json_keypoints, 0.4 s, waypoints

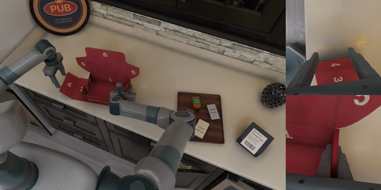R 700 0 27, 81 5 -58, 6 -100 0, 10. L 625 377 65, 1 4 -100, 100 6 1, 74. Base. Camera 14 -276 1151, 50 14 -85, 26 -96 -1
{"right": {"points": [602.3, -6.1, 96.7, 698.7, 14.5, 26.7, 700.6, -15.1, 26.8]}, "left": {"points": [624.3, 373.0, 185.2, 672.1, 380.0, 65.7, 577.8, 374.6, 65.0]}, "base": [0.0, 0.0, 0.000]}

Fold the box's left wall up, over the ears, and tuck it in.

{"right": {"points": [601.5, -7.2, 85.2, 700.6, 13.3, 19.1, 702.3, -15.3, 19.1]}, "left": {"points": [621.6, 352.3, 183.2, 676.5, 354.0, 66.5, 582.0, 352.7, 60.5]}, "base": [0.0, -0.3, -0.002]}
